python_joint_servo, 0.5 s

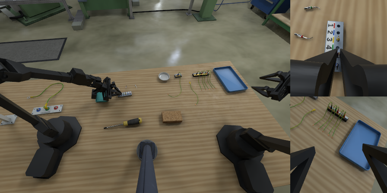R joints -48 -31 137 50 72 64, 312 -531 999, 63 38 -67, 69 -67 27, 66. L joints 34 5 135 73 27 75, 320 187 837, 15 -62 -77, -97 -25 1, 4. Camera -90 4 1455, 54 3 -84, 6 -100 0
right.servo_j([-0.844, -0.545, 2.383, 0.870, 1.254, 1.121])
right.gripper.move(0.066)
left.servo_j([0.599, 0.080, 2.360, 1.272, 0.463, 1.318])
left.gripper.move(0.004)

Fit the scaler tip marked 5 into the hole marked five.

left.servo_j([0.599, 0.108, 2.350, 1.275, 0.459, 1.311])
left.gripper.move(0.000)
